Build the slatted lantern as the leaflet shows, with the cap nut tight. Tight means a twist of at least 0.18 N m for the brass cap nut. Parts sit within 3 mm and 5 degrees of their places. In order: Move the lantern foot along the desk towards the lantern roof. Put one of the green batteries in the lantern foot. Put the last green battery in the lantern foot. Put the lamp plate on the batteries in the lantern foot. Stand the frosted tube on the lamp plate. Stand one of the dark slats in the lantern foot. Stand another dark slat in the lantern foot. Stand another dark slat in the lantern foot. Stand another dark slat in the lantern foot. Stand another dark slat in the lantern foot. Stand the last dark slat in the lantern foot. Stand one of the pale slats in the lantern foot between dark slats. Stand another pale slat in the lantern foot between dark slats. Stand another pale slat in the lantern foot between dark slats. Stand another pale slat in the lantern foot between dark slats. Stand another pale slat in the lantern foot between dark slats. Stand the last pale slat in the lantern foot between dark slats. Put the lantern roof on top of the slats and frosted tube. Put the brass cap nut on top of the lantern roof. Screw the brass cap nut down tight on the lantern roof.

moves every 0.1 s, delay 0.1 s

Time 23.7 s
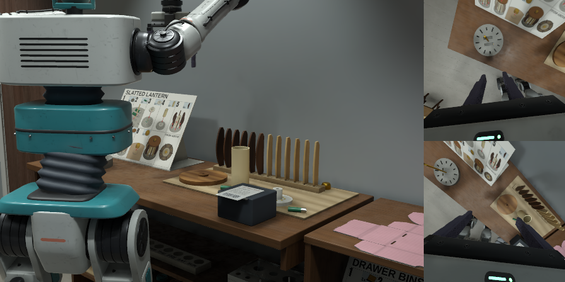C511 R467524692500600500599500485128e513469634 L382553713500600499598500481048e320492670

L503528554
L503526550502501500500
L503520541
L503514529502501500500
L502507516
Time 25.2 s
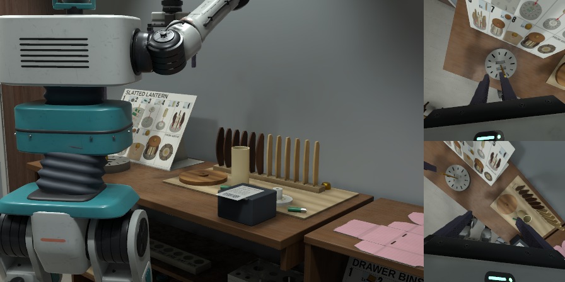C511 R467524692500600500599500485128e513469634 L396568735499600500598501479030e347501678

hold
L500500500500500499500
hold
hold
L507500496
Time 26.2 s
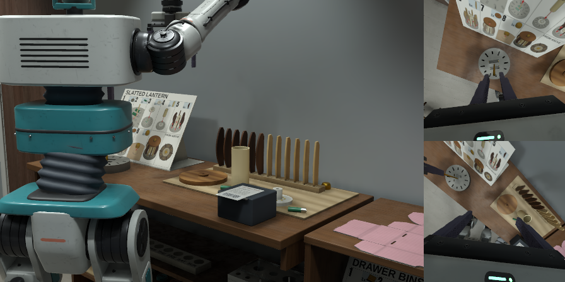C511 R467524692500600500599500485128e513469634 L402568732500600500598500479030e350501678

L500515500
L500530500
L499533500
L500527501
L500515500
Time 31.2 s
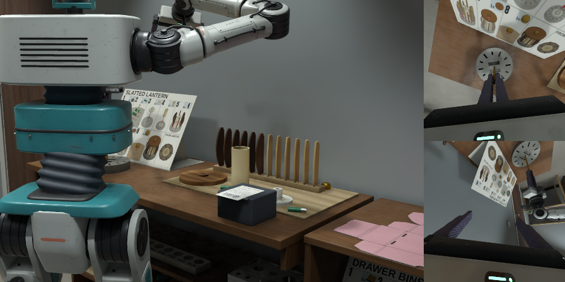C511 R466508707478558579403481488128e540489612 L402582732500600500598500479008e349508678

R503531444472501496500e498498503
R504525442474499495500e498499503
R505520442475498494500e499499503
R507515443477497493500e498498503
R508511446479495493500e499499502
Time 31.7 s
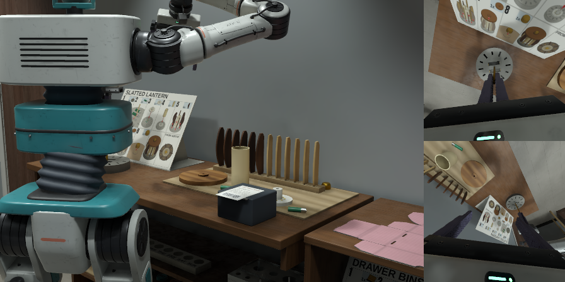C511 R468523676485589542401485497128e539489612 L402582732500600500598500479008e349508678

R509507450481495493500e499500503
R510503455483495493500e499499503
R510501461486495494500e499500502
R510499467488495495500
R509498473490496495500
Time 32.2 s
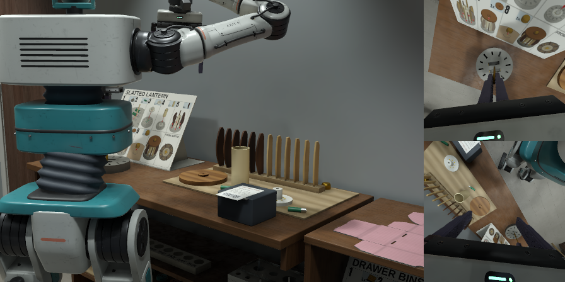C511 R473525650494599512401495490128e539489613 L402582732500600500598500479008e350508678

R507498479492496496500
R505498484494497497500
R504499490496498498500
R502499496
R501500499
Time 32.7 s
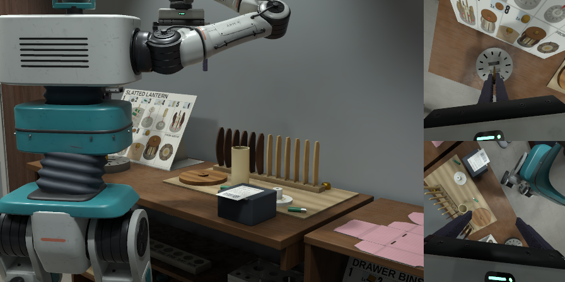C511 R477524641500600501401500485128e539488613 L402582732500600500598500479008e349508678

R500500500
hold
hold
L500487500
L502476499e500484499
L509469495
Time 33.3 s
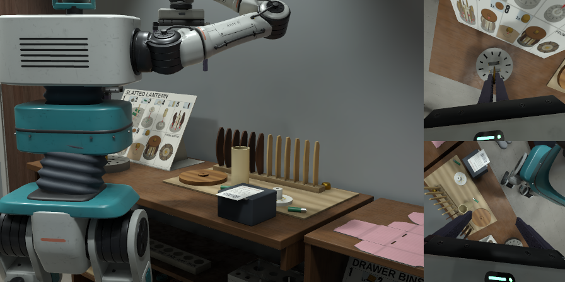C511 R477524641500600500401500485128e539488613 L402580731500600499598500479008e349508678

L518468489501501500500
L530477480500506500500
L538488474500512499500
L543497470500516499500
L542499471500518499500
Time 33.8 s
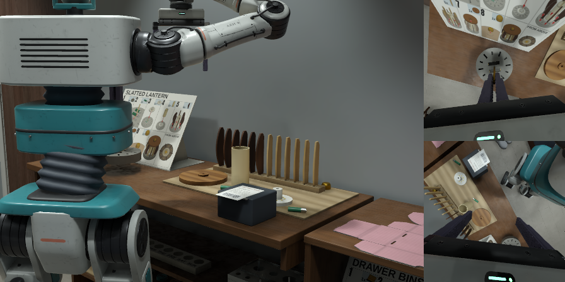C511 R477524641500600500401500485128e539488613 L416571722500600500594500467008e354502678

L541501471500517500500e527500498
L539503472500514500500e525499496
L531505477500509500500e523503497
L521506485500505500500e516505497
L509502494e507502498
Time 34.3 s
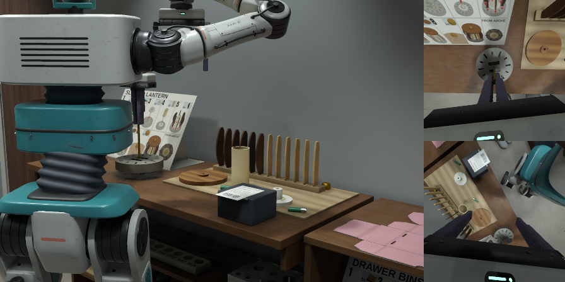C511 R477524641500600500401500485128e539488613 L436575708500600500583500444008e367504676

L502498498e501499499
Le501498500
hold
hold
L500498498
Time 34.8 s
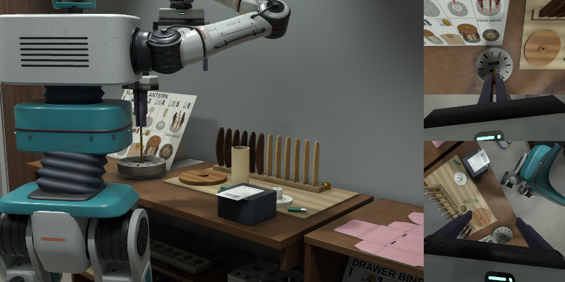C511 R477524641500600500401500485128e539488613 L438577707500600500583500444008e369505676

L500501497
L499503498e499499500
L499504499e499502500
L500502500e502503500
L500501499e501500500
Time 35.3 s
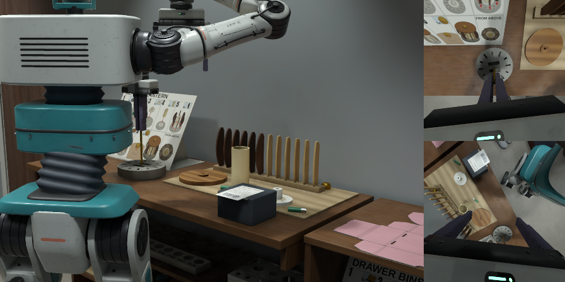C511 R477524641500600500401500485128e539488613 L438580707500600500583500444008e369507676

Re499501502 L500499499e500499501
Re499503502 L500499499e500499500
Le501499500
hold
hold
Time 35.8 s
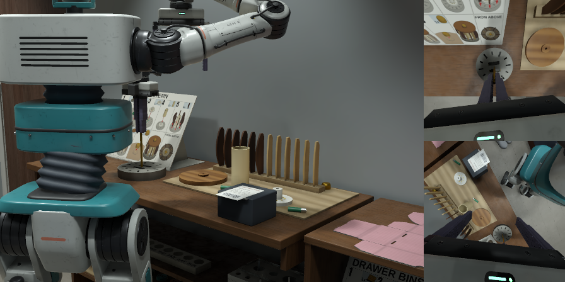C511 R477524641500600500401500485128e539488613 L438582707500600500583500444008e369508676

hold
L500502499501500500522
hold
hold
hold
